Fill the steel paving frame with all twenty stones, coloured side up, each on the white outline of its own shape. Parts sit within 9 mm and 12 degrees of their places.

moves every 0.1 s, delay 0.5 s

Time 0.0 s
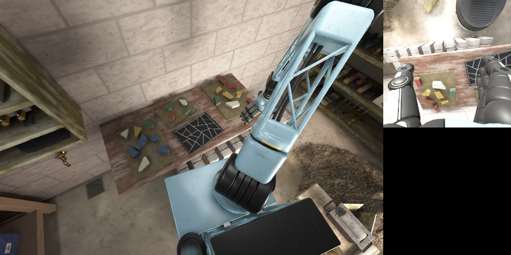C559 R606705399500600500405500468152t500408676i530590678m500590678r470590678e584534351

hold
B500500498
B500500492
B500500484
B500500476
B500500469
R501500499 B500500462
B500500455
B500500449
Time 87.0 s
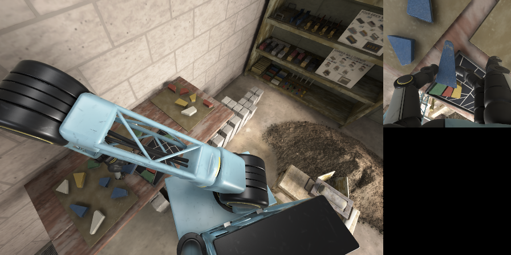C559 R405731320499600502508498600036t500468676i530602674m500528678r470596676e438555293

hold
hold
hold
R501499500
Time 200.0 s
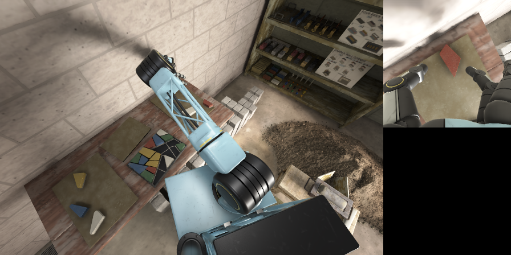C559 R456732496495595532598498519092t500441676i530624657m500556678r470625657e466606376

hold
hold
R500505499
R500512499t500504500m500496500e499510500
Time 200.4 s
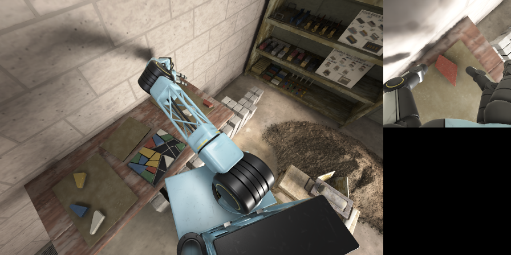C559 R457734502500593536600498505092t500441676i530624657m500556678r470625657e465614377

R501518499e498517501
R501520499t500504500m500496500e500516501
R500516500m500495500e502512502
R501512500t500504500m500495500
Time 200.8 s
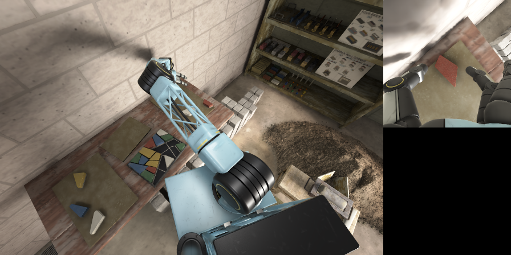C559 R457735502500593536600498505092t500441676i530624657m500556678r470625657e465614376

R500505501t500504500m500495500
R500503500t500504500m500495500
Rt500504500m500495500
Rt500505500m500495500
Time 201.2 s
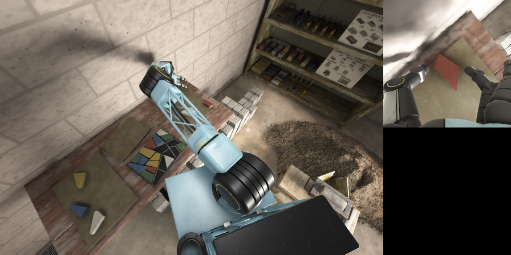C559 R457741502500593536600498505086t500444676i530624657m500553678r470625657e465620377

Rt500505500m500495500
Rt500505500m500495500
Rt500505500m500495500
Rt500505500m500500499
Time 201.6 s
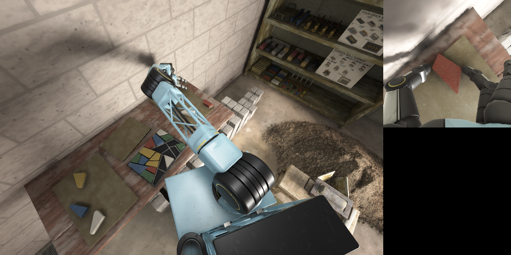C559 R457745502500593536600498505075t500448676i530624657m500547678r470625657e465623377

Rt500505499i500498502m500491498r500498502
Rt500511498i500496504m500481496r500494505
Rt500515497i500493506m500473494r500493506
Ri500492506r500492506
Rt500517497i500492506m500474494r500492506
Ri500492506r500492506
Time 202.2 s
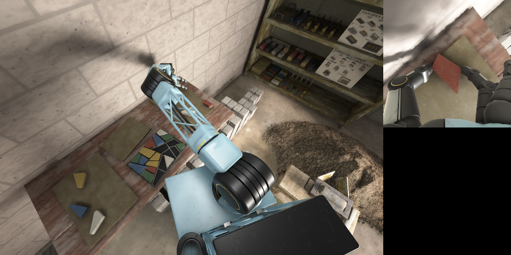C559 R457745502500593536600498505065t500454676i530624657m500542679r470625657e465623377

R500498499i500492505r500492505
R500491499i500492505r500492505
R500482500i500492505r500492505
R500473499i500492505r500492505
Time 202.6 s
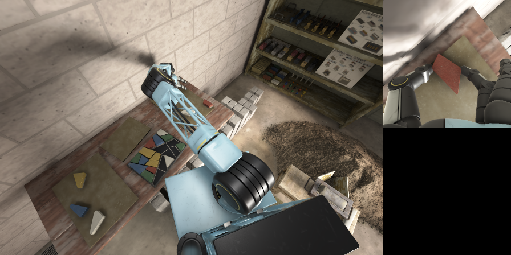C559 R457745502500593536600498505061t500455676i530618662m500540678r470618663e465623377

R501468495500499500500i500492504r500492504
R502473483500496500500i500492504r500494503
R503481470500492500500i500494503r500495502
R504491455499490499500
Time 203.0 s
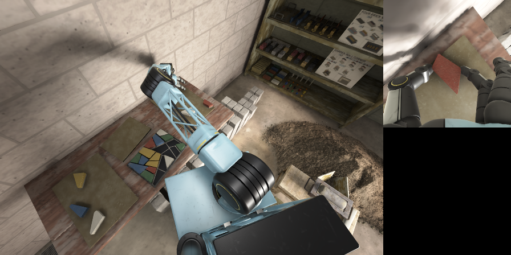C559 R457745502500593536600498505061t500455676i530609668m500540678r470609669e465622377

R505496446499489499500
R505499441499488500500
R505499441499488500500e522449495
R506500441499488500500
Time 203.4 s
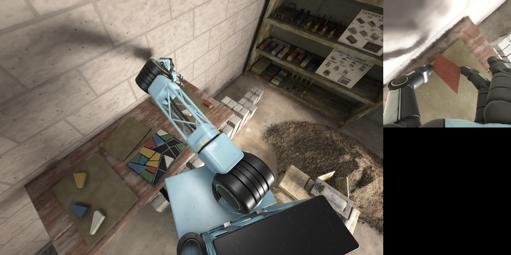C559 R457732499499593537600498508061t500455676i530598674m500540678r470598675e463609374

R505501441498488500500
R505499448498490500500
R505499455498491500500
R504500457499491500500
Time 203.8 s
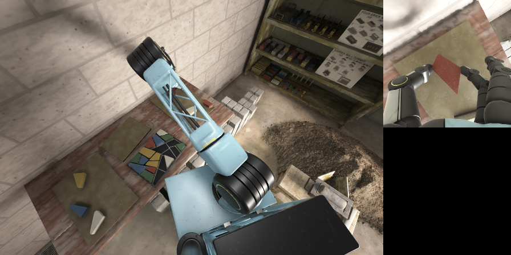C559 R459730477493593536597498524061t500455676i530595676m500540678r470596676e467585370

R504501453499490500500
R505499449499490501500e547488511
R504499445499489501500e543491509
R503499442499488501500
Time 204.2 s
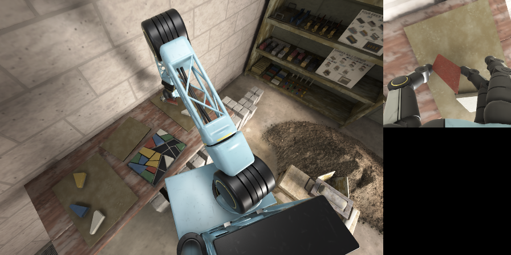C559 R461730453487593535591497541061t500455676i530595676m500540678r470595676e483567372

R505500440498487501500
R505499440498487501500
R505500440499488500500
R505501440499488500500
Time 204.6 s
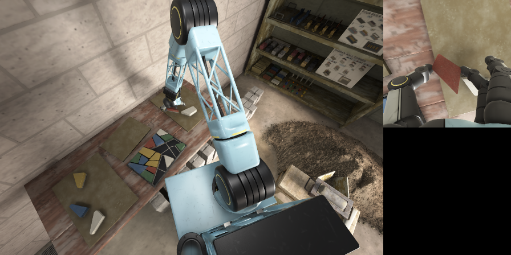C559 R462730432483593533584496553061t500455676i530595676m500540678r470595676e504560377

R505504443499488500500
R504506446499488501500
R503508455499490501500
R503508466499492500500
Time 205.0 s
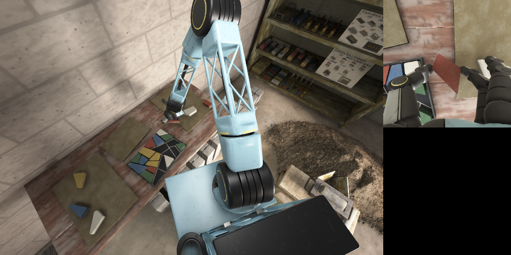C559 R464730407477593528573497568061t500455676i530595676m500540678r470595676e519558380

R502507479499494500500
R501505489
hold
R500500499
